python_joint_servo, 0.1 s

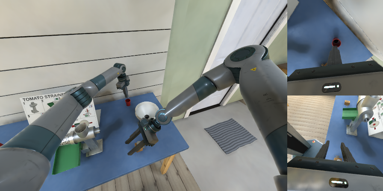R joints 104 12 -134 122 134 -5 121, 365 103 135, -30 64 -71, 91 42 0, 50. L joints 74 20 -65 51 -111 92 -79, 795 212 118, 2 -8 -100, 96 -27 4, 0. Torso joints 734. Base. Camera 143 8 689, 76 7 -65, 9 -100 0
right.servo_j([1.818, 0.207, -2.346, 2.133, 2.336, -0.093, 2.113])
right.gripper.move(0.050)
left.servo_j([1.285, 0.343, -1.129, 0.882, -1.932, 1.597, -1.378])
left.gripper.move(0.000)
torso.move(0.734)
base.move(0.000, 0.000, 0.000)

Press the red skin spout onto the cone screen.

right.servo_j([1.819, 0.206, -2.346, 2.134, 2.336, -0.091, 2.113])
left.servo_j([1.316, 0.255, -1.186, 0.720, -1.971, 1.584, -1.517])
